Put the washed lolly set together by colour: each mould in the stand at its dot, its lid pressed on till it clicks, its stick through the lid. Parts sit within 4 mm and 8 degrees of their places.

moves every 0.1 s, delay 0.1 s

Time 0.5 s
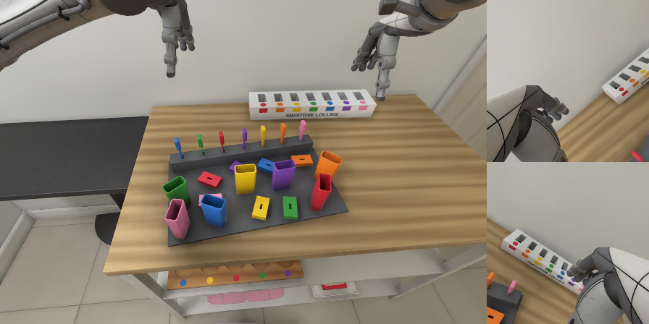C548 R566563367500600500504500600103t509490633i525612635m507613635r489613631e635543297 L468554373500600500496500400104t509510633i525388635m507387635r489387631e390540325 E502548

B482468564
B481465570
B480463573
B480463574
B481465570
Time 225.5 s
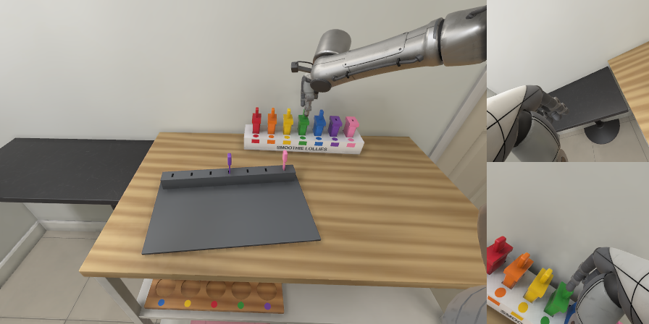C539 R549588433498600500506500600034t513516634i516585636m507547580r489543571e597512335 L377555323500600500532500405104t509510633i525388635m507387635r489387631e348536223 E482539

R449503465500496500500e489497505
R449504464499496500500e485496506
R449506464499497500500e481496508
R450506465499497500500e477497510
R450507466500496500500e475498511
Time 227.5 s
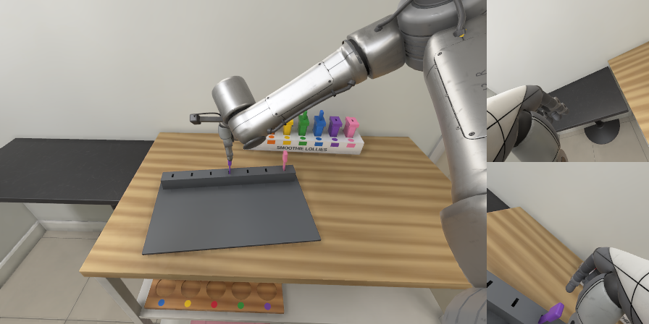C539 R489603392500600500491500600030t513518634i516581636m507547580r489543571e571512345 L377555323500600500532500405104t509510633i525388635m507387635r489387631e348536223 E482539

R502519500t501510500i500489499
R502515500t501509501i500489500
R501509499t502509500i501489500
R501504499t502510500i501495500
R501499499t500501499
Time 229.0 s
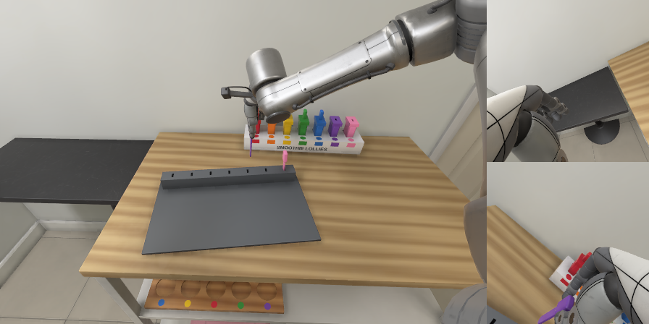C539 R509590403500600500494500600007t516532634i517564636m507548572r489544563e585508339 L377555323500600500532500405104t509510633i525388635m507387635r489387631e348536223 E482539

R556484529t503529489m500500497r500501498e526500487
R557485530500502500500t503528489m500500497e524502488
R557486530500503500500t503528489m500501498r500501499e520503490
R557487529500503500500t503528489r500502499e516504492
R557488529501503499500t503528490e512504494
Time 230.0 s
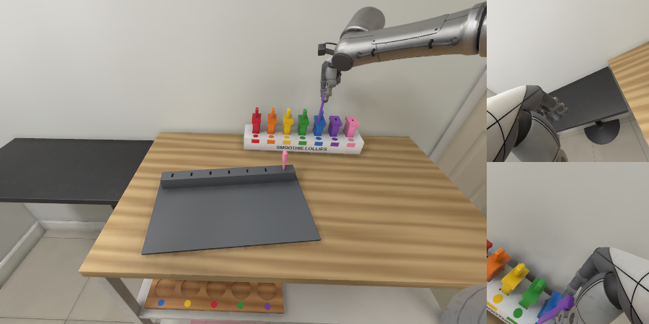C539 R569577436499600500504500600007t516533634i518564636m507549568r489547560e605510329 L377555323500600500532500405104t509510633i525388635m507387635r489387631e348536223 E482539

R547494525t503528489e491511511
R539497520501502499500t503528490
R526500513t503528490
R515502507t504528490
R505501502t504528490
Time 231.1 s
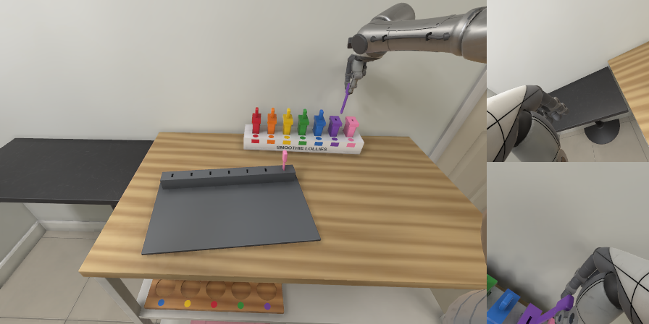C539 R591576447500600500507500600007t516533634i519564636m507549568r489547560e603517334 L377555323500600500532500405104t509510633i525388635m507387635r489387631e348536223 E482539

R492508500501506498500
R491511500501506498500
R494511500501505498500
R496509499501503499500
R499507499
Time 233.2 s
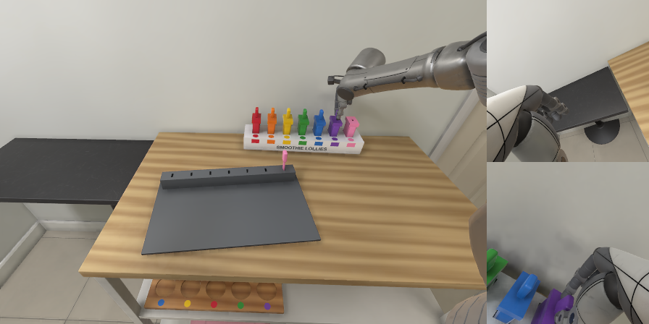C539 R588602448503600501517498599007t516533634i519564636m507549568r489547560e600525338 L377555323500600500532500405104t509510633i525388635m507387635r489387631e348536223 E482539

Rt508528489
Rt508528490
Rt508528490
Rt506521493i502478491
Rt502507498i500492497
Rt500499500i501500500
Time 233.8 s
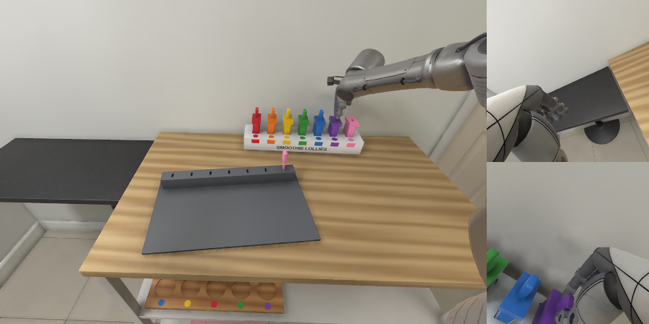C539 R587602448503600501517498599007t516533634i518564636m507549568r489547560e600525339 L377555323500600500532500405104t509510633i525388635m507387635r489387631e348536223 E482539

R501501499i501501500
R501500499
R500498499t500500499i500501500
R500497498t500498500i500503500
R500497498t499494500i499508500m500499503r500499503
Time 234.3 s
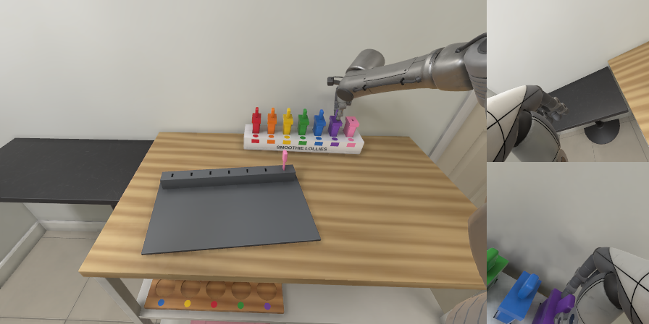C539 R587602448503600501517498599011t515530634i519567636m507549568r489547560e600525338 L377555323500600500532500405104t509510633i525388635m507387635r489387631e348536223 E482539

R500495498t498492500i498511499m500499506r500497506
R500489499t498490500i498511499m500500506r500497507
R499483498t499490500i499510500m500500507r500498507e496492500
R495476494500499500500i499508500m500499506
R489473489500498500500t500497500m500499505r500500503
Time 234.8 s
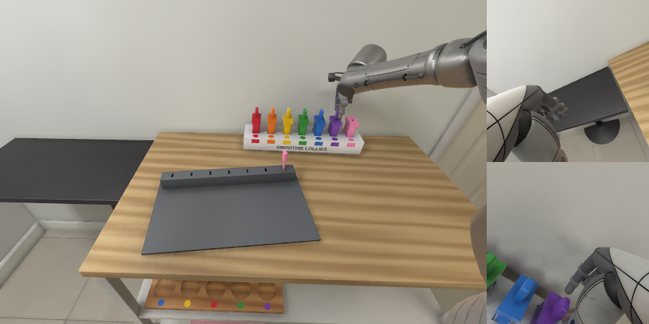C539 R587598448503600501517498599029t513519634i517581635m507548575r489544568e600523337 L377555323500600500532500405104t509510633i525388635m507387635r489387631e348536223 E482539

R478477477500497500500
R466485466499496501500r500500501
R459493460499495501500e516493485
R456498458499494501500
R455503457499494501500
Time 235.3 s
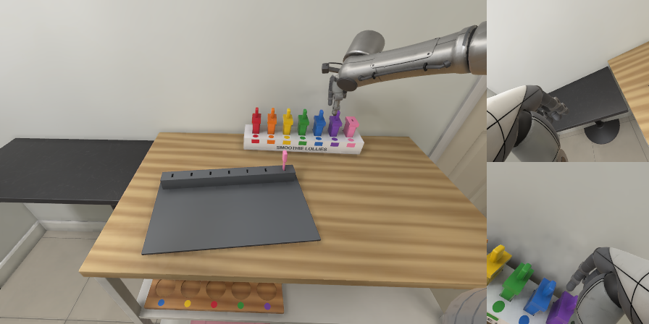C539 R574589435503600501511498599034t513516634i516585635m507547580r489544571e607515330 L377555323500600500532500405104t509510633i525388635m507387635r489387631e348536223 E482539

R454505457499494501500
R455507458499494501500e502497497
R456510458499494502500e498497500
R456512458498494502500
R459514460498494501500
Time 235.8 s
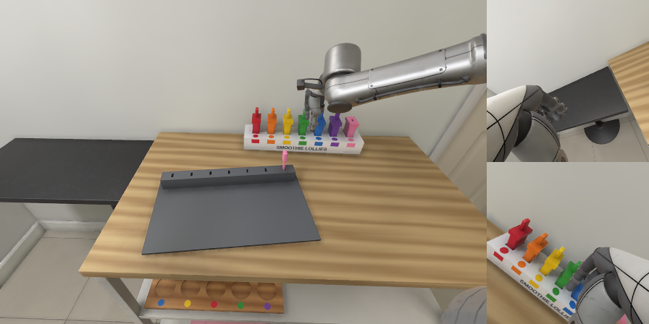C539 R550592413501600502500498600034t513516634i516585635m507547580r489544571e611514326 L377555323500600500532500405104t509510633i525388635m507387635r489387631e348536223 E482539

R465514466499495501500
R473514473499496501500
R482512483499497501500
R491509490
R496505495
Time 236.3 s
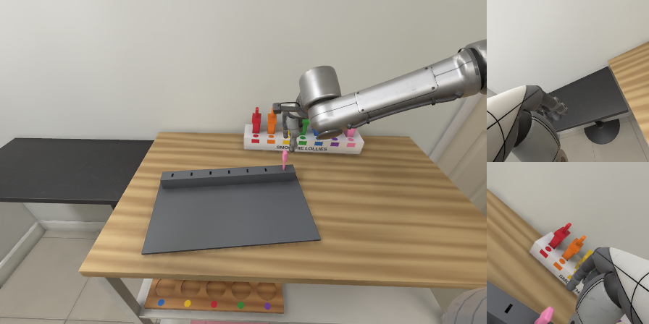C539 R533599398500600501492499600034t513516634i516585635m507547580r489544571e609516329 L377555323500600500532500405104t509510633i525388635m507387635r489387631e348536223 E482539

hold
hold
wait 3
R501500500
hold
hold
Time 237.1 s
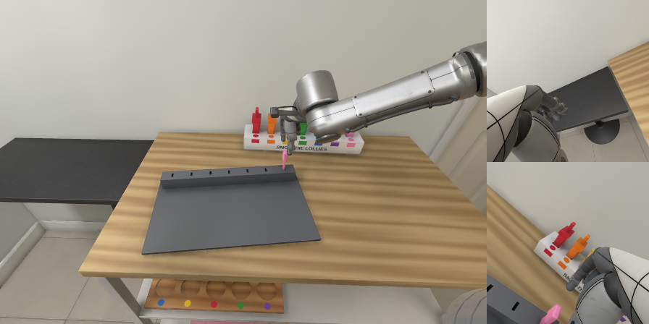C539 R532600397500600500492500600034t513516634i516585635m507547580r489544571e608516330 L377555323500600500532500405104t509510633i525388635m507387635r489387631e348536223 E482539

hold
R501507498t500503500i500497500e497500503
R501514497t501506500i500493500
R500519498t501509500i500490500
R500520499t502510500i500489500
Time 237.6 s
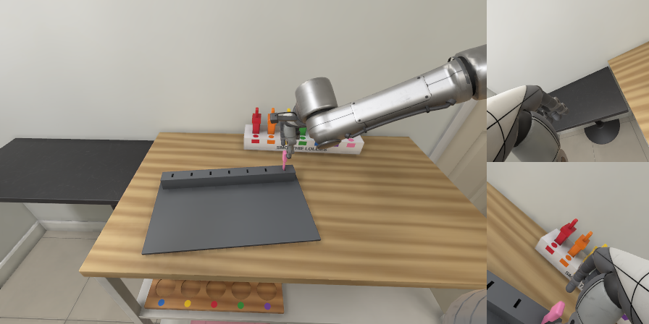C539 R532604396500600500492500600027t514520634i516581635m507547580r489544571e608517331 L377555323500600500532500405104t509510633i525388635m507387635r489387631e348536223 E482539

R501515499t501509500i500489500
R501509498t502509500i501489500
Rt501509500i501489500
R500499499t501510500i500495500
R500491499t500503499i501495498
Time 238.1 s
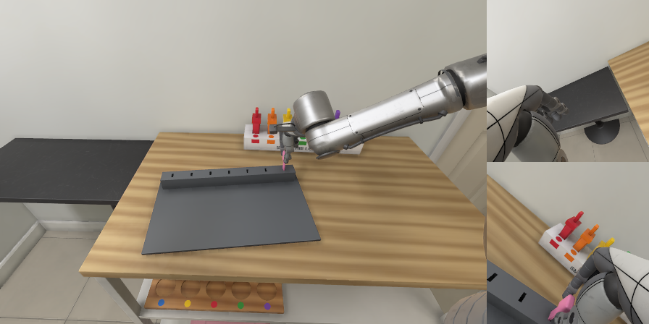C539 R532610396500600500492500600008t515532635i517567636m507547580r489544571e607521332 L377555323500600500532500405104t509510633i525388635m507387635r489387631e348536223 E482539

R501482500t501513495i503484494m500500497r500500498
R501472500t502522491i505474489r500500497
R504466501t502526490i504474489m500500496r500500497e501482491
R515468508t503527490i503473488m500500497r500500497
R528473518500501500500t503526490m500500497r500500497
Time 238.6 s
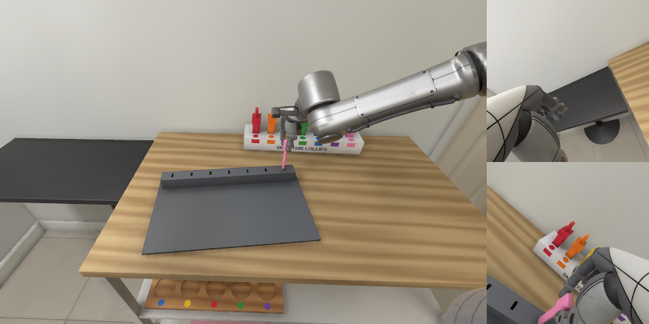C539 R534598397500600500491500600006t516534633i525564636m507547576r489544568e609516329 L377555323500600500532500405104t509510633i525388635m507387635r489387631e348536223 E482539

R542477527500503500500t503526490m500500497r500500497
R550478533500503499500t504527490m500500497r500501497
R552478534500503499500t504527490m500500497r500501497e508496491
R552479534500503500500t504527490m500500497r500501497e504496494
R553481534501504500500t504527490m500500497r500501497e502499497
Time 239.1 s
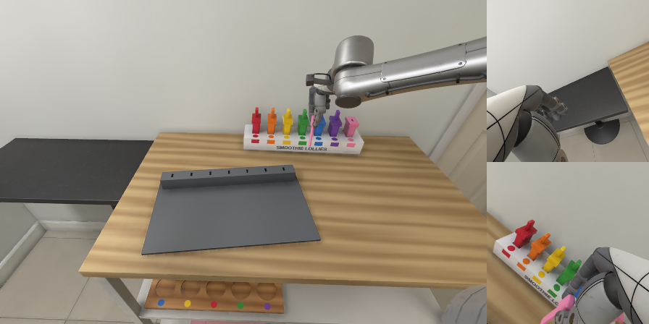C539 R557587413500600499496501600006t516533634i517565635m507547572r489545563e615513322 L377555323500600500532500405104t509510633i525388635m507387635r489387631e348536223 E482539

R554482535501504500500t504527490m500501497e499501502
R554484535501503499500t504527490r500501499e495502506
R553485535501503499500t504527490r500501499e491503511
R552486535501504499500t504527490e487505515
R551487534501504499500t504527490e483507520
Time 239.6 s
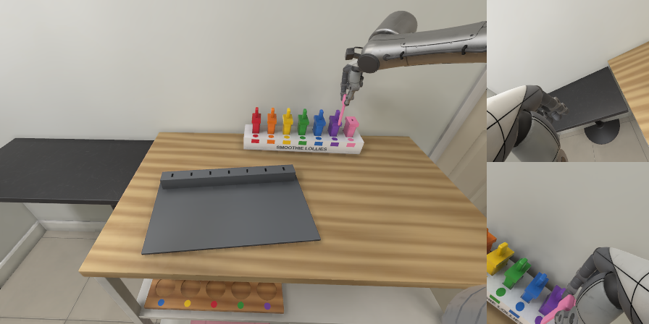C539 R585578432499600500502500600007t516533634i517565635m507548568r489546560e615513322 L377555323500600500532500405104t509510633i525388635m507387635r489387631e348536223 E482539

R545492530501503499500t504527490
R537495524t504527490
R525500516500502499500t504527490
R514503508t504527490
R506502503t504527490
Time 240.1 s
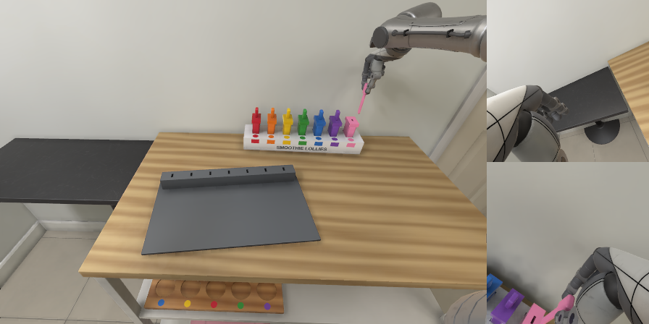C539 R605576445499600499506501600007t516533634i517565635m507548568r489546560e607518331 L377555323500600500532500405104t509510633i525388635m507387635r489387631e348536223 E482539

Rt504527490
R499499498501500499500t504527490
Rt504527490
Rt504527490
R500499499t504527490
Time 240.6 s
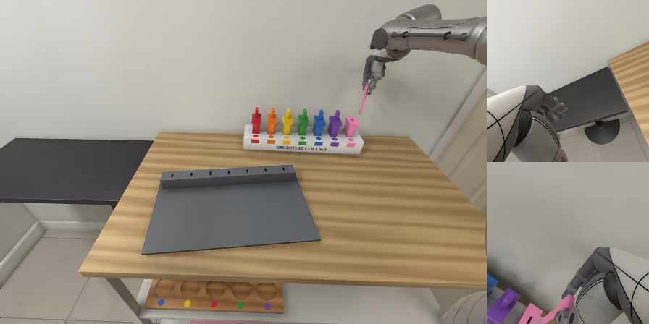C539 R606576446500600500506500600007t516533634i517565635m507548568r489546560e606519332 L377555323500600500532500405104t509510633i525388635m507387635r489387631e348536223 E482539

Rt504527490
R498501499500501501500
R494505499500502502500
R492509500500502503500
R492511500500502503500
R495510500
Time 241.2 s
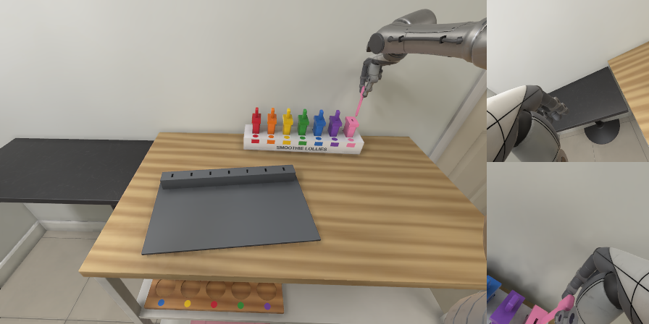C539 R603580447497600500509500600007t516533634i517565635m507548568r489546560e606520333 L377555323500600500532500405104t509510633i525388635m507387635r489387631e348536223 E482539

R498508499
R499507498
R500507498
R500505498
hold
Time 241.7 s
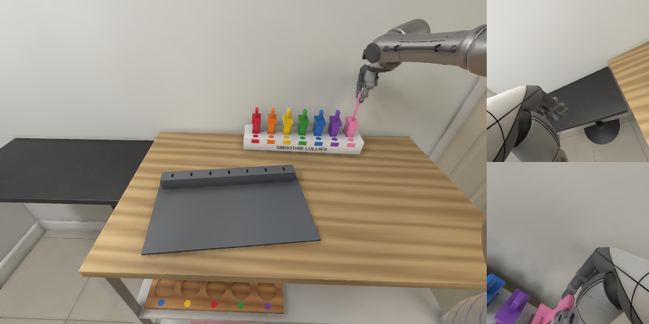C539 R602584447496600500509501600007t516533634i517565635m507548568r489546560e606522333 L377555323500600500532500405104t509510633i525388635m507387635r489387631e348536223 E482539

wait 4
R499499498
hold
R499498498
hold
hold
R500507498e496502503
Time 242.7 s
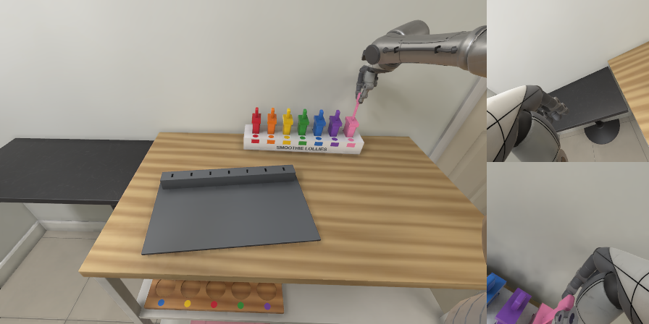C539 R602585447496600500509500600007t516533634i517565635m507548568r489546560e607522333 L377555323500600500532500405104t509510633i525388635m507387635r489387631e348536223 E482539

R500516498e496504504
R499523499
R500526499
R500527499
R500524498
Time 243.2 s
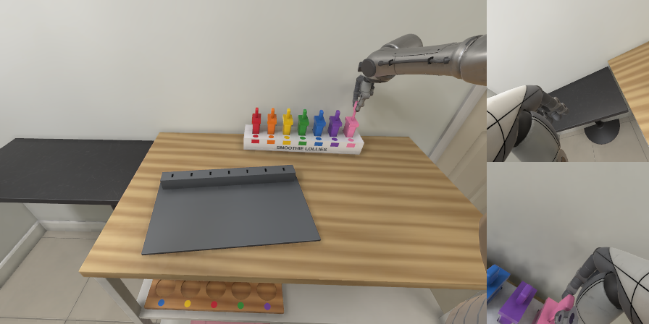C539 R602594447496600500509501600007t516533634i517565635m507548568r489546560e606525334 L377555323500600500532500405104t509510633i525388635m507387635r489387631e348536223 E482539

R500517498
R500510498
hold
R499501498
hold
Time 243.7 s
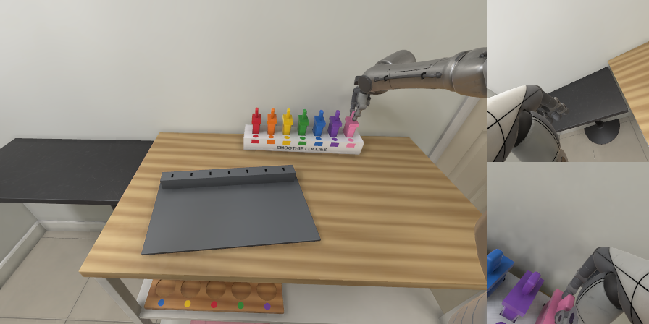C539 R602602447496600500509500600007t516533634i517565635m507548568r489546560e606529335 L377555323500600500532500405104t509510633i525388635m507387635r489387631e348536223 E482539

R500501499
Rt503521493i503480492
Rt501507498i501493498
R500500499t500499500i500501500
R500499499
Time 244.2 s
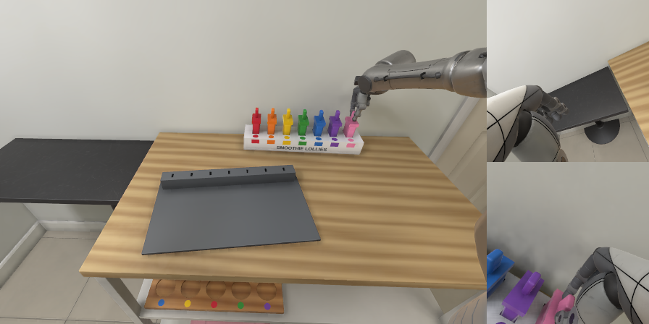C539 R602602447496600500509500600008t516532634i517566635m507548568r489546560e606529336 L377555323500600500532500405104t509510633i525388635m507387635r489387631e348536223 E482539

hold
R500498498t500500499i500501500
R500497498t500498500i500503500
Rt499494500i500508500m500500502r500499503
R499495499t498491500i499511500m500497505r500499506
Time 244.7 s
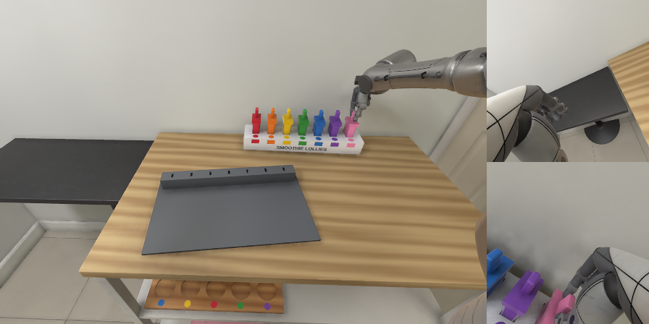C539 R602602447496600500509501600012t515530634i517569635m507548568r489546560e606529335 L377555323500600500532500405104t509510633i525388635m507387635r489387631e348536223 E482539

R499488499t498490500i499512500m500498508r500499507
R500480497t498490500i499511500m500499508r500499506
R506472491t498490500i500510500m499501506r500499505e504487493
R513466483i500507500m499501504r500499504e511481485
R523463471500500499500
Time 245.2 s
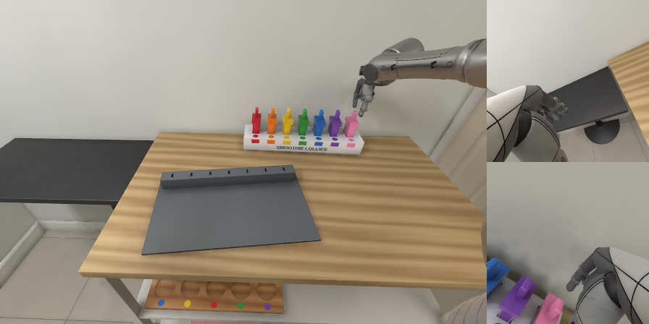C539 R604593445496600500509500600035t513515634i516587635m507547579r489544570e608525333 L377555322500600500532500405104t509510633i525388635m507387635r489387631e348536222 E482539

R531465462500500498500
R533471461500500498500
R528478466499500498500
R519485476
R511491486
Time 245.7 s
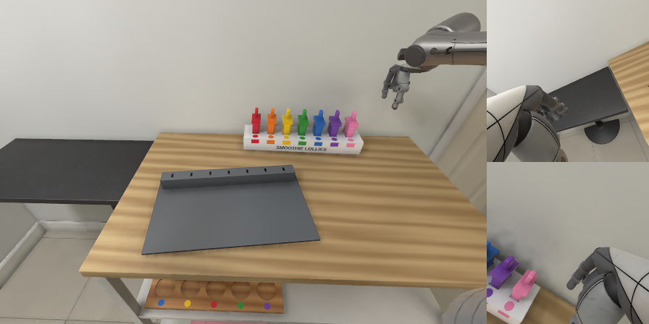C539 R618578428500600501510499600039t512512634i516589635m506547580r489544571e623517316 L377555323500600500532500405104t509510633i525388635m507387635r489387631e347536223 E482539

R505496493
hold
R500498498
hold
hold
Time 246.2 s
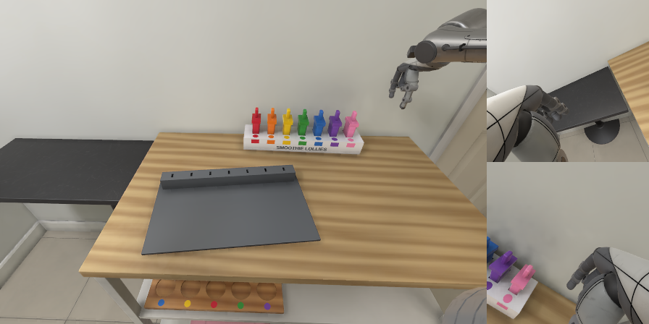C539 R621577426500600500510500600039t512512634i516589635m506547580r489544571e626517312 L377555323500600500532500405104t509510633i525388635m507387635r489387631e348536223 E482539

hold
hold
hold
hold
hold
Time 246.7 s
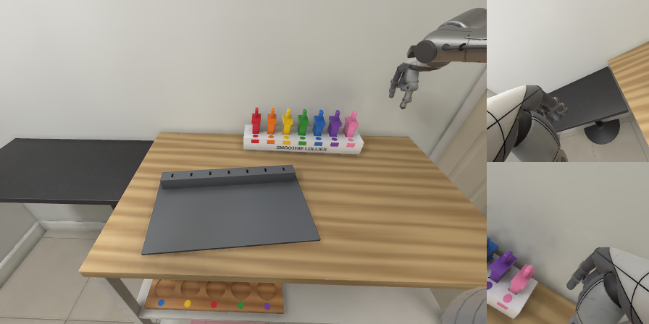C539 R621577426500600500510500600039t512512634i516589635m506547580r489544571e626517312 L377555323500600500532500405104t509510633i525388635m507387635r489387631e348536223 E482539

done
